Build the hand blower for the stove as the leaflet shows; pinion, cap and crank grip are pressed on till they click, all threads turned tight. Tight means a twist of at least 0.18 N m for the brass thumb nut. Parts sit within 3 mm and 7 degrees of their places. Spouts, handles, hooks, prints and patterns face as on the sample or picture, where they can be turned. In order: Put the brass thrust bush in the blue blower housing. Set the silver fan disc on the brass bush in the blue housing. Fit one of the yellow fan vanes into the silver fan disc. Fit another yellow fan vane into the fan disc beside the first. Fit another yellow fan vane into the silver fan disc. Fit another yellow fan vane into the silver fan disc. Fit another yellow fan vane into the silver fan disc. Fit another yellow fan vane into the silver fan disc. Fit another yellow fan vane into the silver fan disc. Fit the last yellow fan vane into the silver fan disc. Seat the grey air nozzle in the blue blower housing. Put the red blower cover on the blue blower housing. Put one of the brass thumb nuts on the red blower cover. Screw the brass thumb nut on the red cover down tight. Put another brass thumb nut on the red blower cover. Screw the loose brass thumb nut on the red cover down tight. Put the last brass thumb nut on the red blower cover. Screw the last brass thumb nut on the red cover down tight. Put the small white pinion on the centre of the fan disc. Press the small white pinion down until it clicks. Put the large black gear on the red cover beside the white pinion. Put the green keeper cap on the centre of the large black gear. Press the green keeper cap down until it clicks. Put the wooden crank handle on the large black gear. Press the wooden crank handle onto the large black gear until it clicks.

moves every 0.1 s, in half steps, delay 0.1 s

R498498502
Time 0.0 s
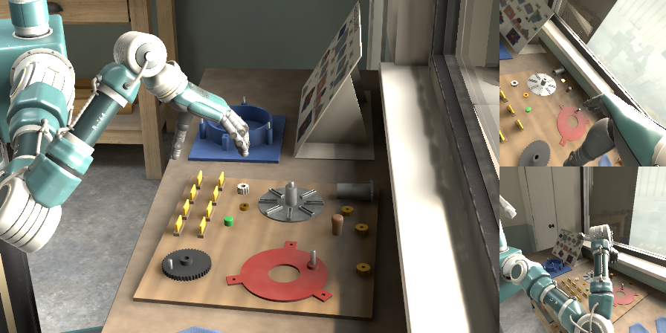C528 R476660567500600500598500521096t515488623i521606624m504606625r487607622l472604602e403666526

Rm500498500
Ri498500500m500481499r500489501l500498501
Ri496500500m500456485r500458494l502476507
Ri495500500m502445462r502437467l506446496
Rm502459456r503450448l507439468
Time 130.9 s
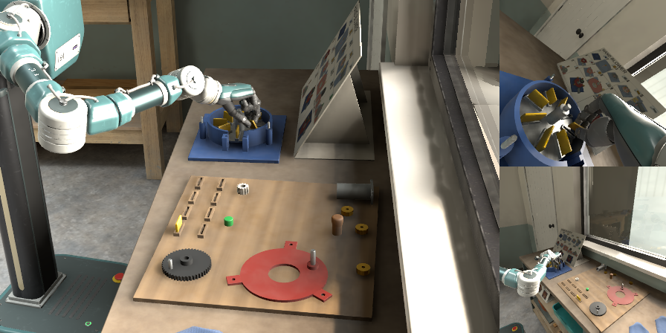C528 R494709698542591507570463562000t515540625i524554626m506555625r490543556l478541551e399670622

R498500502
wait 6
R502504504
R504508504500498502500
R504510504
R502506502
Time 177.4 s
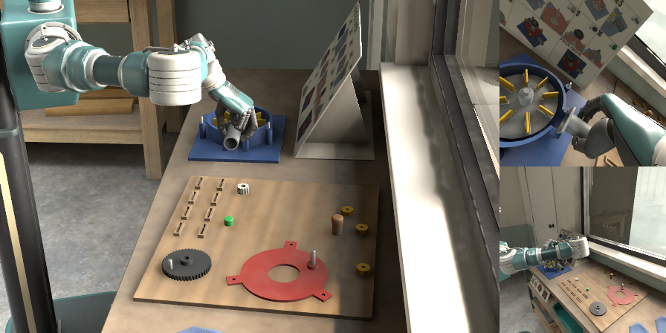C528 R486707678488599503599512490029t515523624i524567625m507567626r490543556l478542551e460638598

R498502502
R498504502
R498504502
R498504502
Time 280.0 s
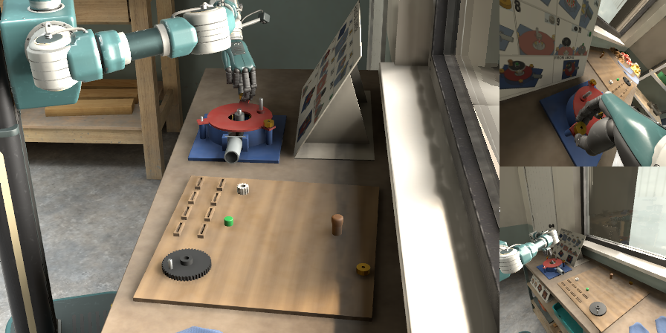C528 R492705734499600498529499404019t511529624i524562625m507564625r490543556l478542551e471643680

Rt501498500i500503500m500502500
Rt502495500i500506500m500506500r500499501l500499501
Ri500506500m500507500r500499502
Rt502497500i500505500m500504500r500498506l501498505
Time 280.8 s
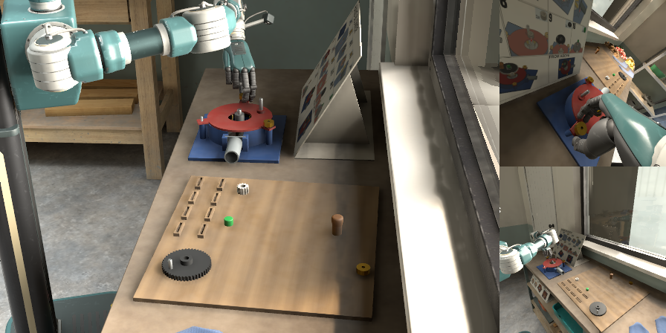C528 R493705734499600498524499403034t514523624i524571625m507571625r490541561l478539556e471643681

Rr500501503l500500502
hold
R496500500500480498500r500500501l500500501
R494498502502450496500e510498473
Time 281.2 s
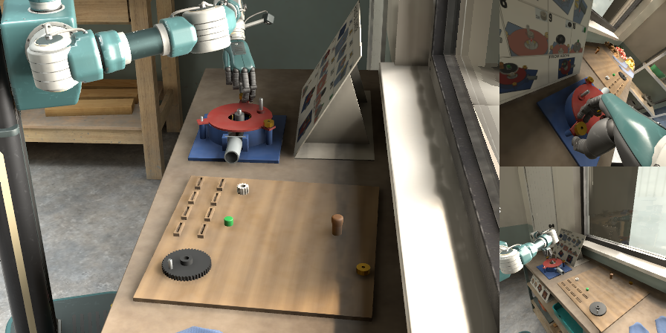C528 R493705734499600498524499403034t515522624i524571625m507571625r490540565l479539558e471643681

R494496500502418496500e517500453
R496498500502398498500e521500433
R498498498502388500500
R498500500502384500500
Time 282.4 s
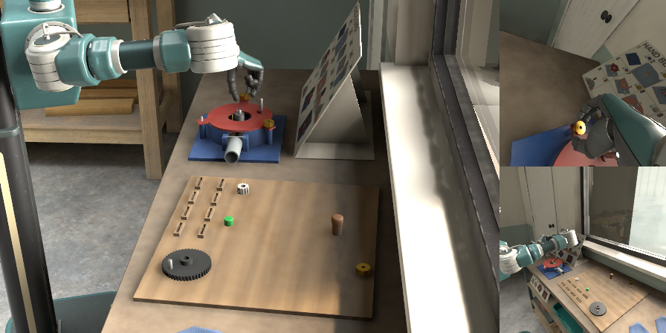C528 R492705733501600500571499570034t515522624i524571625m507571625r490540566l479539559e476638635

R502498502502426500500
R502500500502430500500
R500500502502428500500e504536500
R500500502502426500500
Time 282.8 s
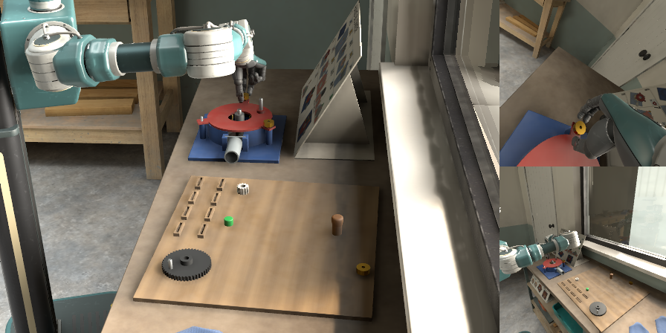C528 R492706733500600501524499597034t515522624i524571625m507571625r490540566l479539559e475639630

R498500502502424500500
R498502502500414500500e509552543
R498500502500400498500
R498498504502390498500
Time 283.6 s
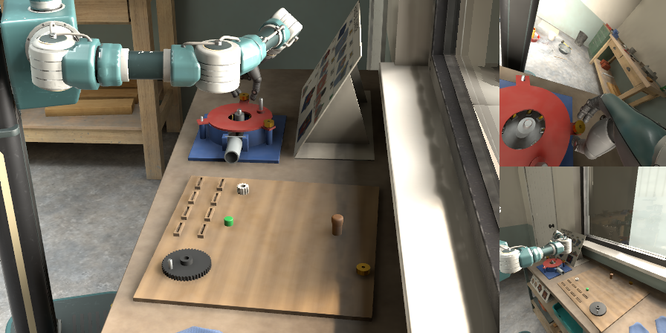C528 R492705733499600501411499546034t515522624i524571625m507571625r490540566l479539559e477654655

R498498502498420498500m500495500
R498498500498450498500i500496500m500494500
R498498498498476498500t500504500i500496500m500494500
R498500498t500504500i500496500m500494500
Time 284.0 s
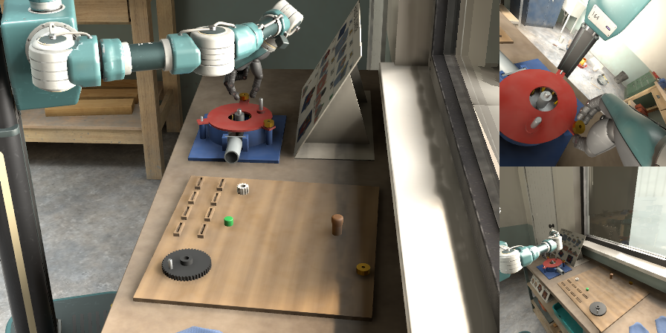C528 R492705734498600500401498490024t515527624i524567625m507566626r490540566l479539559e474653673

Rt500504500i500495500m500499500
Rt500499500i500495500
Rt501505498i499499499m500496498
R500502500500508500500t501511497i499496498m499492497r500500497l500501498
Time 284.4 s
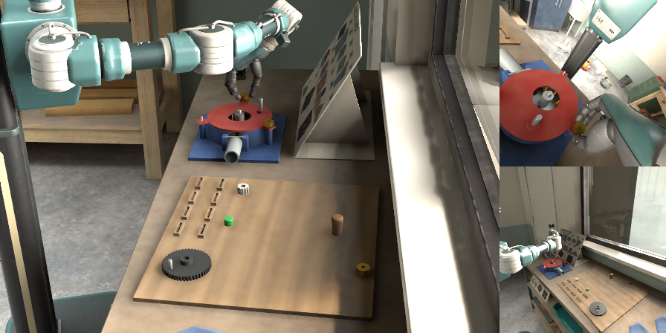C528 R492705734499600499401499487021t515528625i525563626m507564626r490540566l479539559e474652674

R500502500500532498500t502517495i498494497m499490496l501501497
R498500500500562496500t501512497i499495498m499492497r500500497e516502437
R498500498500586496500t501512497i499493498m500492497r500500497l501501498
R498500498500600500500t501514496m500491497r500500497l501501498e515502393
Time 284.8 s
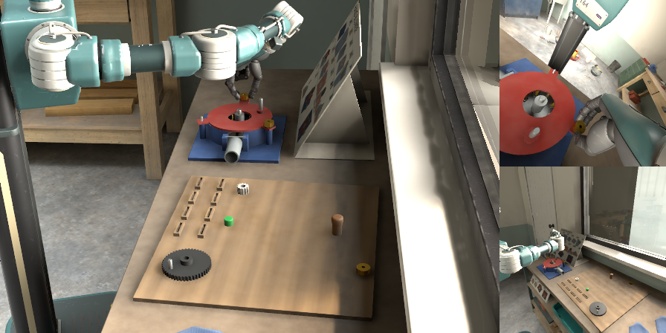C528 R492706734501600499401501515018t515530624i524564625m506562625r490540563l479540556e475653668

R498500498500608500500t502516495i499492498r500500497l500500498
R498500500500610500500r500500497l500500498
R498498500500610500500m500490496l500500498e497484402
R498500500500606502500r500501497l500501498
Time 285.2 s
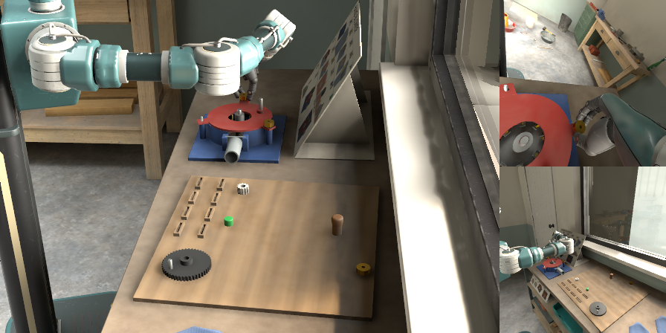C528 R492706733501600499438501578017t515530624i524563625m506562625r490540559l479540553e477653646

R496500500502596500500
R496500500502586500500e491426461
R496498502500578500500i498492498r500501499l500501499
R496498502500572500500
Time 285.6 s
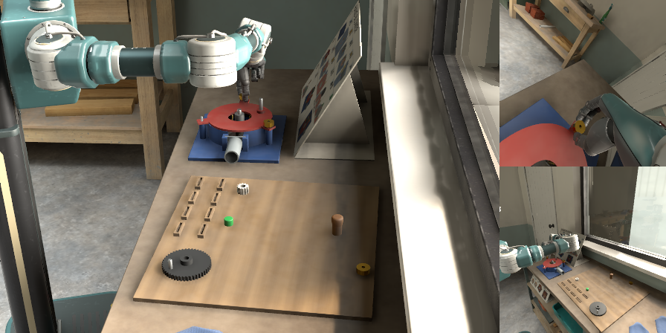C528 R492706733500600500498500600017t515530624i524563625m507562625r490541557l478541552e476644632

R496498502500568500500e491440509
R496500502500568502500t501516495m499492497r499501499e498480506
R496500504498574502500e508534507
R496498504498582500500e513568511
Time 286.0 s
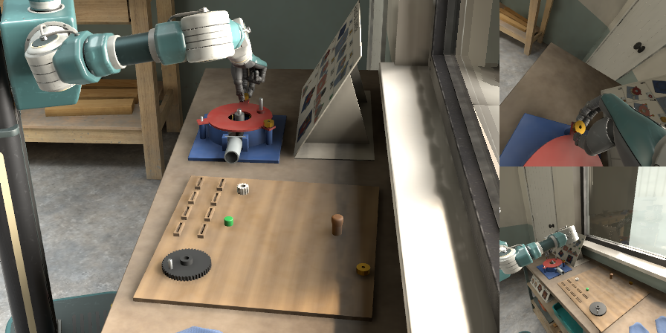C528 R492706733499600500545501589018t514530624i524563625m507562625r490542556l478542551e474631633

R498498504498592500500
R498498504500600500500
R498498504498606500500
R498498504498608500500e506506591
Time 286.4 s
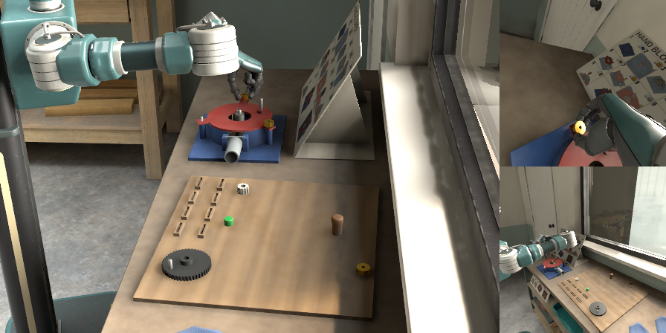C528 R492706733499600501590500544018t514529624i523562625m506562625r490542556l478542551e477640639

R500498504498610500500
R500498504498610500500e493498602
R500498504498608500500
R498498502496608502500e484498591
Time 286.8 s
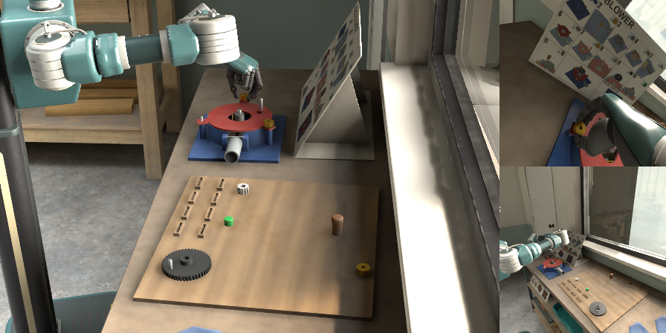C528 R492705734500600501595500470018t512529624i523561625m506562625r490542556l478542551e477641657

R498498502498610502500t505518495i499495498r500501500
R498498502498610502500t505517495
R498500502498596502500t503508498i500498499m500496498e482524557
R498500502498574502500t500499500i500499500m500499500r500499500e485502545
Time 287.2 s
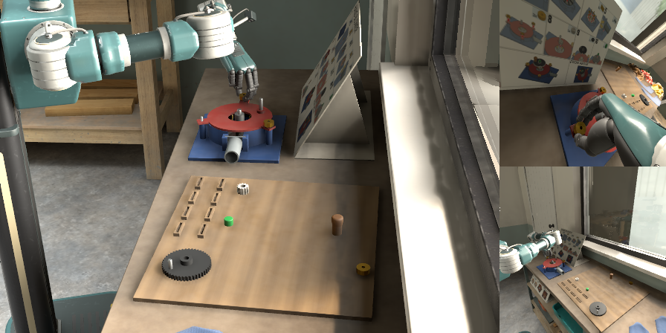C528 R492706734501600501549500413018t512529624i523562625m506562626r490543556l478542551e474644673

R498498502500546502500i500501500m500501500
R498498502500522502500t500498500i500502500m500501500
Rt500497500i500503500m500501499
Rt500496500i500503500m500502499
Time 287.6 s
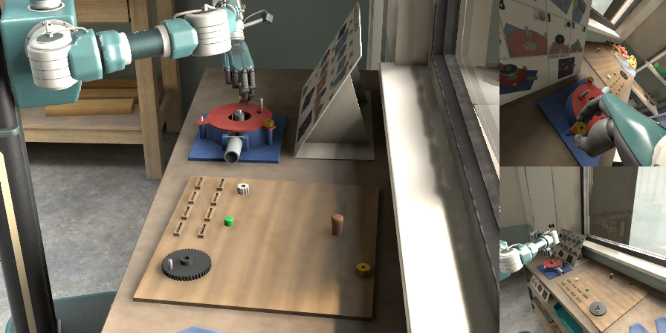C528 R492705734501600500523500403022t512527624i523563625m506565626r490542556l478542551e472644679

Rt501496500i500506500m500507499r500498502l500500502
Rt502497500r500499506l501498505
R498500500500498500500t502499500m500504500r500500505l500499503
R498500500500474500500t502500500i500502500m500500501r500500503l501498505
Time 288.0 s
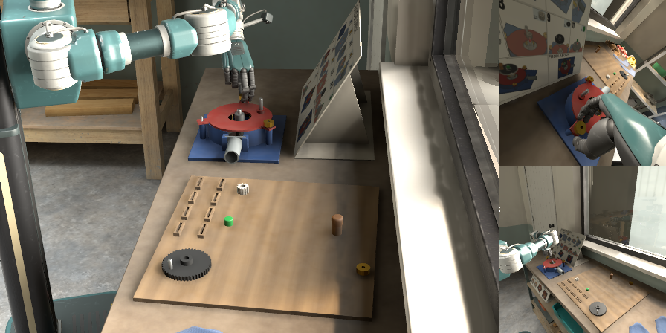C528 R492705734500600500523500403033t513523624i523569625m506572625r490540560l478541554e472645680

R496500500498442498500m500499500r500500502e508492474
R496498500498412498500i500501501r500500502
R496500500500396498500r500500502l500500502e514462445
R498496498500386500500r500500502
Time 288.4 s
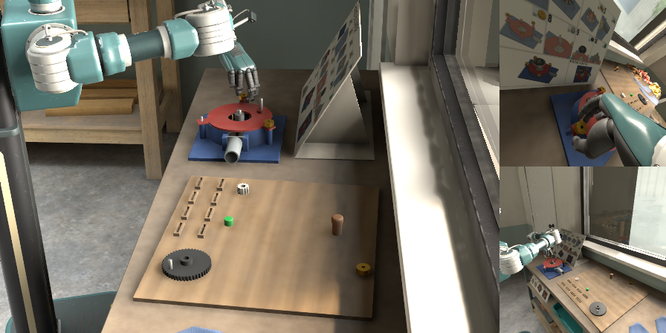C528 R492706734501600499563499423033t515523624i523571625m506571625r490541563l479539558e473643675

R496500498500384500500r500500502
R498502498502384500500r500500502
R498500500502384500500
R498498500502384500500
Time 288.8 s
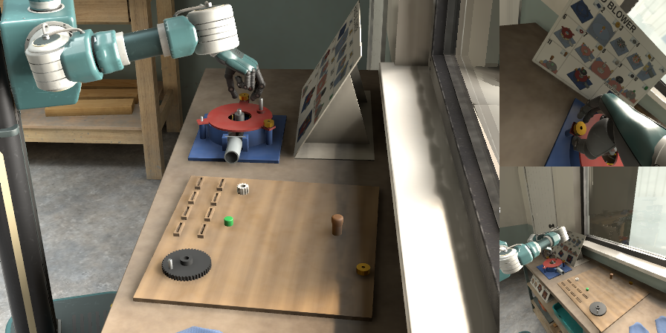C528 R492706734501600500600499493033t515523624i523571626m506571625r490540566l478539559e476636658

R498498500502386500500e497500398
R498498500502394500500
R498498500502402500500e491496431
R500500502502410500500
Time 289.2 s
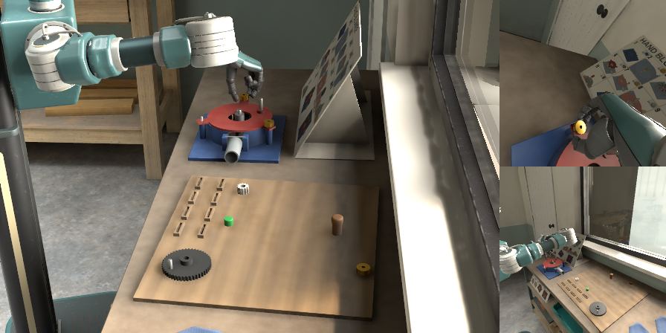C528 R492706733501600500575500566033t515523624i523571626m506571625r490540566l478539559e476635638

R502500502502422500500
R502500502502430500500
R502500500502432500500
R502498500502432500500e504534498
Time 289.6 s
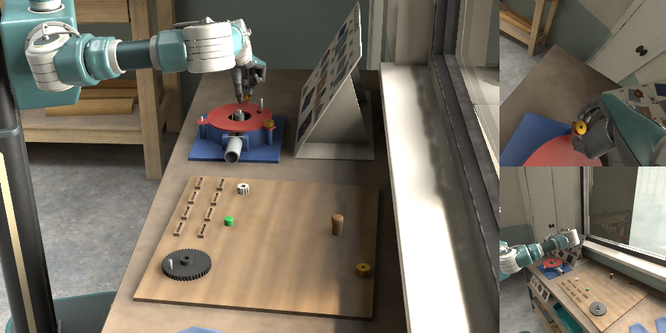C528 R492706733500600500530500595033t515523624i523571626m506571625r490540566l478539559e475636631

R500500502502430500500
R498500504502428500500
R496502502500420500500e510560535
R498500500500404498500
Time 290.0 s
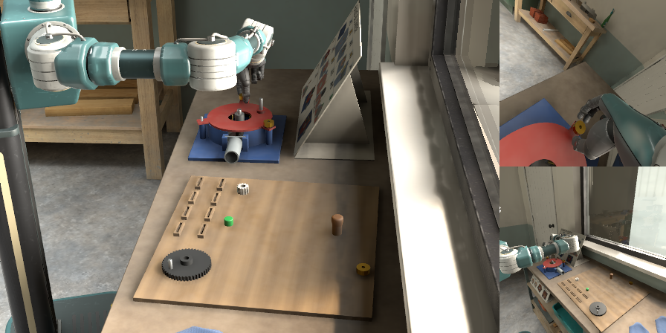C528 R492706733499600501481499598033t515523624i523571626m506571625r490540566l478539559e476645632

R498498502502392498500e508540585
R498500504502386500500
R498500504500382498500e497506624
R496502502500382498500
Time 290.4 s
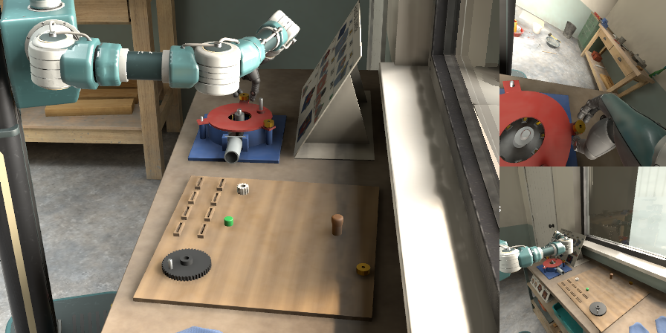C528 R492706733498600501419498559033t515523624i523571626m506571625r490540566l478539559e477653647

R498498502500392498500t500504500i500494499m500495500
R498498500498414498500e479490597
R498498500498442498500i500494500m500495500
R500498500498472498500t500503500i500496500m500495500
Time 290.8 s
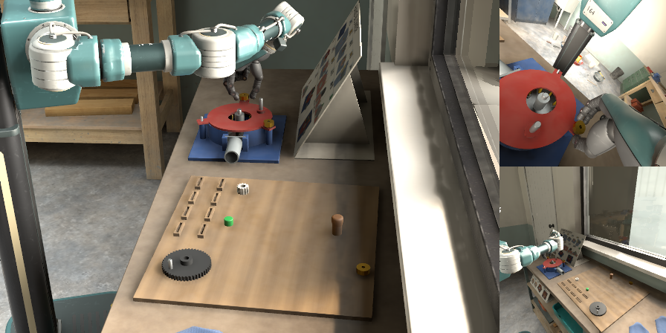C528 R492706734498600500400498494025t515526624i523566625m506567625r490540566l478539559e475653670

Rt500503500i500501500m500495500
Rt500503500m500495500
Rt500503500m500501500
R498500498498514498500t500504500
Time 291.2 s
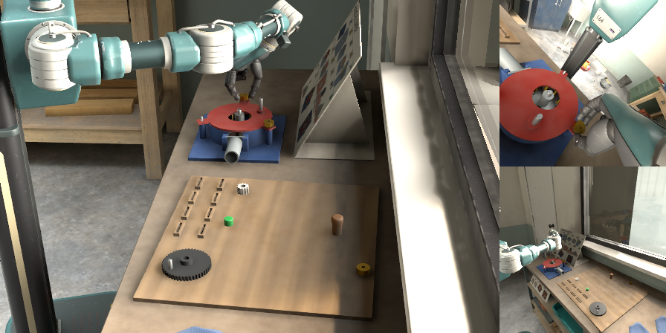C528 R492706734498600500401498487021t515529624i524567625m506563626r490540566l478539559e474652674

R498500498498542496500t501504499i500497499m500496498
R498500498500570496500t501509497i499494498m500491497r500500497l501500498e517502423
R498500498500592498500t502510497i499493499
R498498498500602500500t502512496i499494499m499492497r500500497l501500497
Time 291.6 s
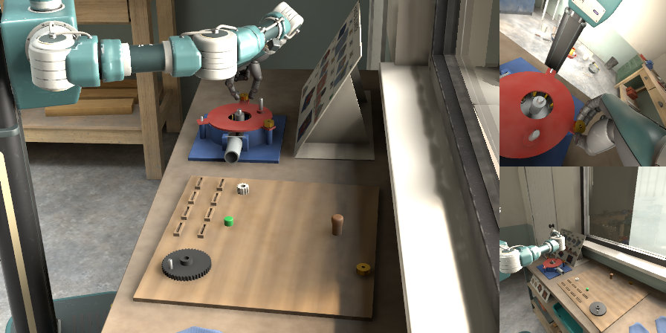C528 R492706734501600499402501521018t514531624i523565625m507562625r490540564l479539558e476653666

R498498498500608500500t502513496i499494499m499492497r500500497e508498390
R496498498500608500500t503514496i499494498l500500498
R496498500500608500500i499493498m500492497r500500497l500500498e495470401
R496498500502604500500l500501498
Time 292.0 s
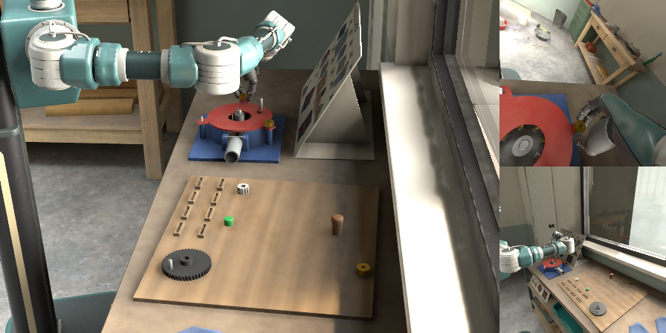C528 R492706733501600499442501581017t514531624i523564625m506562625r490540561l479539555e477652644

R496498502502594500500r500501497l500501498e490440443
R496498502502584502500
R496498502500576502500r500501498l500501498e490418495
R496498502500568500500
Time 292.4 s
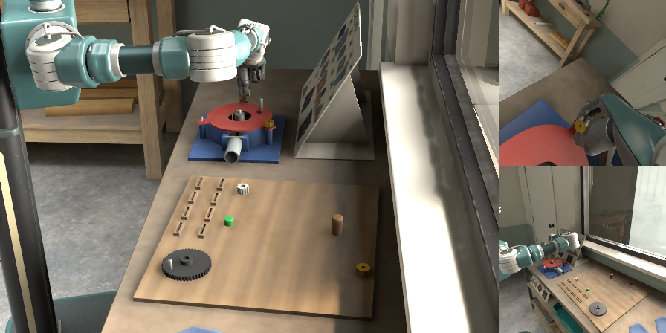C528 R492706733499600500502500600017t515531624i523564625m506561625r490541558l479540553e476641632

R494498502498564500500r500501498l500501498e491436515
R494498502498566500500e499488510
R496498504498574500500e508536503
R496498504500580500500r499501499e513564511
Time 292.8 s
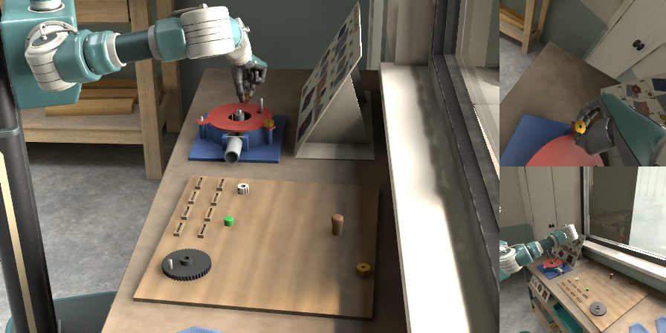C528 R492706733499600499547501588017t514531624i523564625m506561625r490542556l478542551e474629634

R498498504500590500500
R498498504498600500500
R498498506498606498500
R498496506498608500500e504504594
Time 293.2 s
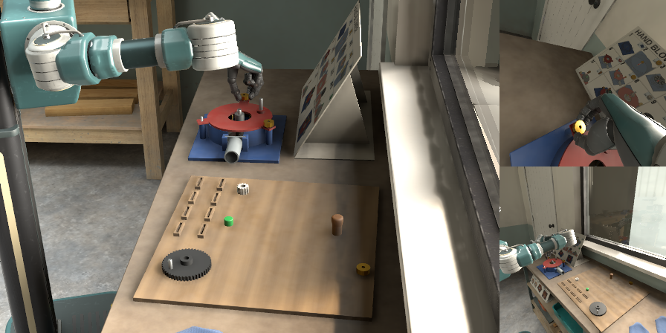C528 R492706733499600500591501542017t514531624i523564625m506561625r490543556l478542551e476637640

R498496504498608500500
R498498504498610500500t504516495i500496499e493504598
R500498504498610500500e487504599
R500498504496608500500
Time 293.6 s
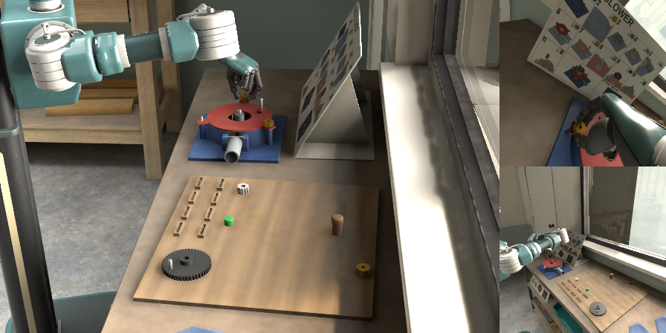C528 R492706733500600501595501468017t513530624i523563625m506561625r490543556l478542551e476639658

R500496506498608500500
R500498504498608502500t506515496i499496499m500494498
R500498504498594502500t503506499i500498500m500497499e484528557
R500498502498572502500t500499500i500500499m500499500e485500543
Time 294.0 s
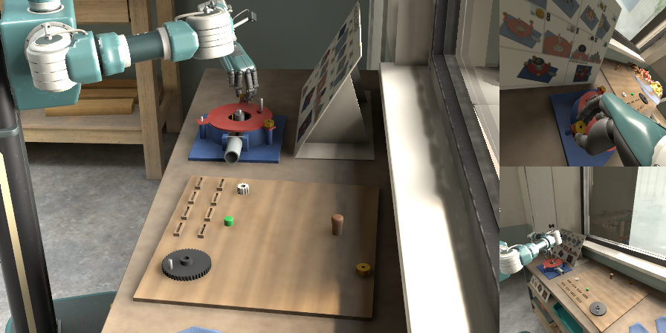C528 R492706734500600501548501412017t512531624i524563625m506562625r490543556l478542551e474644674

R500498502500544500500t500498500i500501500m500500499
R500498502500520500500t501498500i500502500m500500499
Rt501498500i500503500m500501499
Rt501496500i500504500m500502499
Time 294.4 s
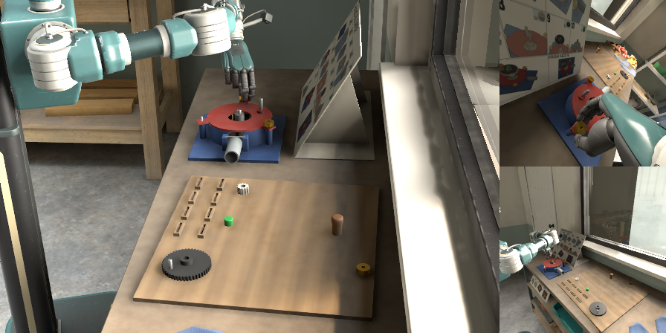C528 R492706734501600500523500403022t512528624i524565625m506565626r490543556l478542551e472644680

Rt502495500i500505500m500506499r500500503l500498504
Rm500507500r500499503l500499503
Rt502498500m500504500r500498507l501498506
R494500498r500499503
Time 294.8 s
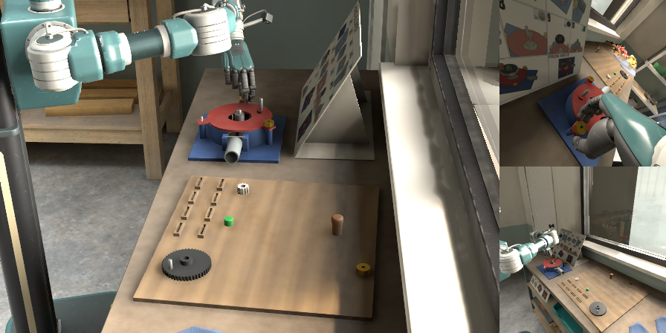C528 R492706734501600500523500403033t514523624i524570625m506571625r490542559l478540554e472644680

Rm500499500r500500502l500500503
Rr500500502l500500502
hold
Rr500500502
R498500500500490500500r500500502l501500501
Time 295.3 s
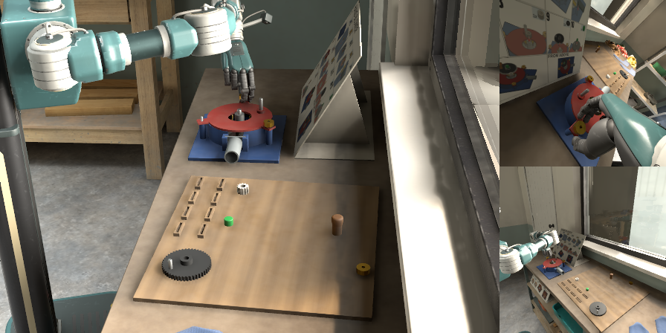C528 R492706734500600500523500403033t515523624i524570625m506571625r490541563l478539558e472644679

R498500500498462500500
R498500500498430498500e510494471
R496498500500404498500r500499501e516476449
R498498500500392498500
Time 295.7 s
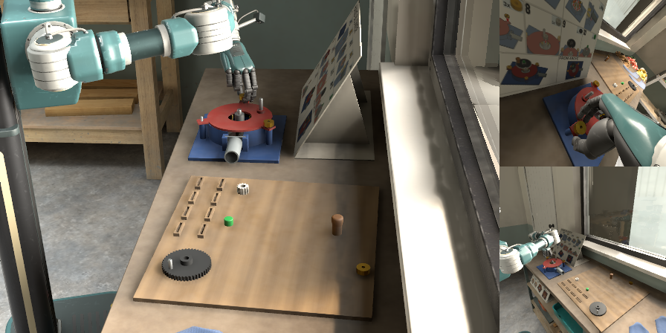C528 R492706734501600499547499412033t515523624i524570625m506571625r490541565l479539559e473643676

R498496500500386498500
R496502498500384500500
R498498498502384500500
R498500498502384500500e506490390
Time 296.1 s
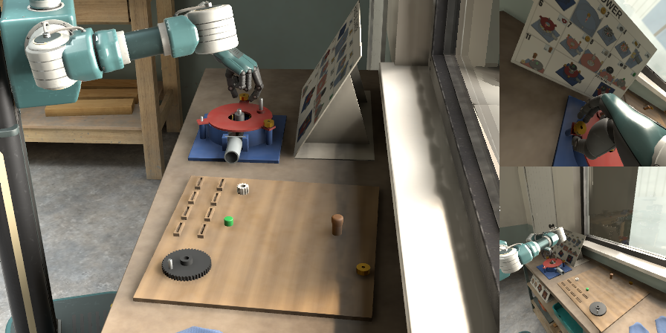C528 R492706734501600500596499471033t515523624i524570625m506571625r490540566l479539559e476637661

R498498500502384500500
R498498500502386500500e493494401
R498498500502394500500
R498498502502404500500
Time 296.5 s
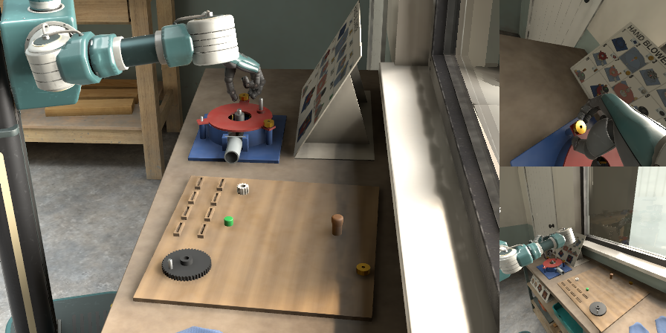C528 R492706733501600500587499550033t515523624i524570625m506571625r490540566l479539559e476636640

R500500502502414500500
R502500502502424500500
R502500500502432500500
R502498500502432500500e502524494
